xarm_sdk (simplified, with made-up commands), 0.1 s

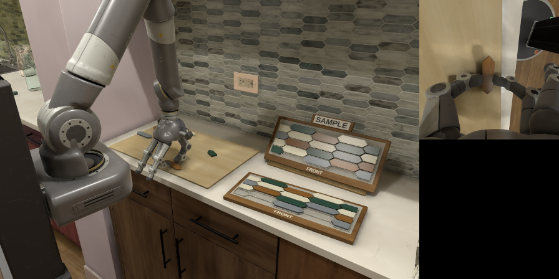R 412 149 20, -5 0 -100, -99 -9 5, 16, tips 0 -23 158, 30 116 164, 0 16 160, -30 119 162. Base. Camera -142 -779 620, 56 71 -43, 78 -63 -3
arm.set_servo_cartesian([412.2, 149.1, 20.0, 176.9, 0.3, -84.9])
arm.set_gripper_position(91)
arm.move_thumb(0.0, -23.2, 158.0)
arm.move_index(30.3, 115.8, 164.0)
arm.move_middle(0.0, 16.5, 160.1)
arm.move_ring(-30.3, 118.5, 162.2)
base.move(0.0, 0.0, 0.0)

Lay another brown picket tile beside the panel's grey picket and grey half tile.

arm.set_servo_cartesian([414.4, 140.3, 30.6, 176.9, 0.0, -88.0])
arm.set_gripper_position(8)
arm.move_thumb(0.0, -21.3, 157.0)
arm.move_index(30.3, 111.9, 166.9)
arm.move_middle(0.0, 12.8, 158.4)
arm.move_ring(-30.3, 113.6, 165.8)
